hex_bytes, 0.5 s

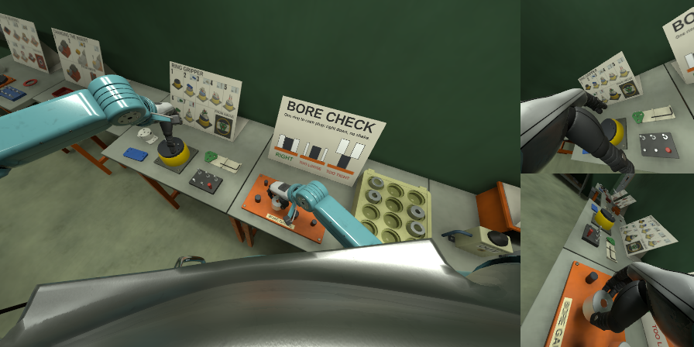R 67 663 293, 0 100 0, -62 0 78, 42, tips 16 17 124, 21 74 125, 4 74 125. L -258 415 401, 0 100 0, 11 0 -99, 96, tips 15 12 123, 21 -106 124, 4 -106 125. Base. Camera 1622, 0 85 53, 100 0 0

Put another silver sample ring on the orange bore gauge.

81483284D7E97CF7DCB73800800800800800800800800800800800800800800800000800800800800800800800800800800800800
